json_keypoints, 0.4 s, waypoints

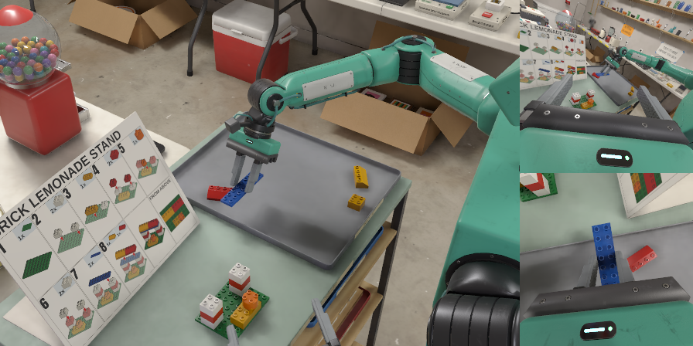R 632 -125 88, 6 46 -88, 99 -12 1, 31. L 326 341 328, 63 -77 -7, -75 -63 21, 110. Camera 118 803 1029, 34 -68 -65, -89 -46 1
{"right": {"points": [624.5, -180.9, 194.4, 607.1, -122.2, 88.1, 657.3, -128.5, 88.5]}, "left": {"points": [250.0, 433.2, 336.6, 277.2, 299.6, 341.6, 374.4, 381.6, 314.7]}}

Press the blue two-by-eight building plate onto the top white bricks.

{"right": {"points": [556.0, -48.4, 209.5, 552.0, 8.4, 103.3, 572.0, 6.2, 103.3]}, "left": {"points": [250.3, 433.5, 336.3, 277.6, 299.8, 341.3, 374.8, 381.9, 314.5]}}
